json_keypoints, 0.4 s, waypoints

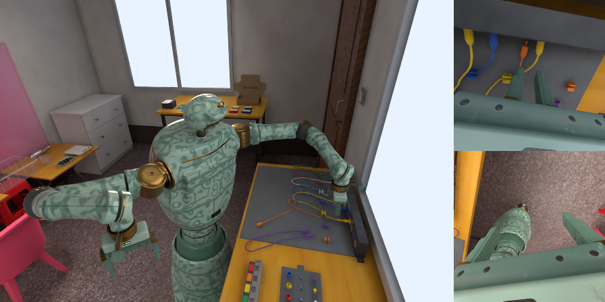R 298 -427 259, 0 1 -100, -36 -93 -1, 110. L 565 354 77, 6 4 -100, 43 -90 0, 20. Base. Camera 825 -556 860, -63 61 -48, 71 70 -5
{"right": {"points": [298.2, -428.2, 378.8, 321.0, -366.5, 259.2, 274.3, -487.9, 258.4]}, "left": {"points": [557.0, 349.5, 196.3, 573.2, 335.9, 76.5, 556.1, 371.5, 76.7]}, "base": [0.0, 0.0, 0.000]}

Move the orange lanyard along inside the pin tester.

{"right": {"points": [298.2, -428.0, 378.8, 321.0, -366.4, 259.2, 274.4, -487.7, 258.4]}, "left": {"points": [476.6, 339.0, 174.0, 480.3, 320.1, 54.0, 472.0, 358.7, 54.1]}}
